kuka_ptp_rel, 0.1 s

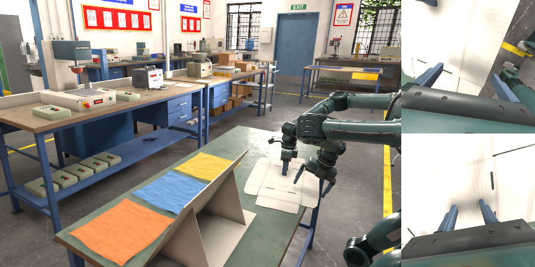R joints 83 19 -108 77 -92 68 -130, 504 -80 15, 0 0 -100, 17 -99 0, 50. L joints 88 16 -119 117 57 -73 31, 367 44 27, 31 6 -95, -93 -16 -32, 110. Torso joints 402. Base. Camera 214 1141 621, 50 -80 -33, -84 -54 1

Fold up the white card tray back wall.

L: PTP_REL {A1 -0.43, A2 -0.03, A3 -0.31, A4 -0.20, A5 -1.10, A6 0.20, A7 0.43}
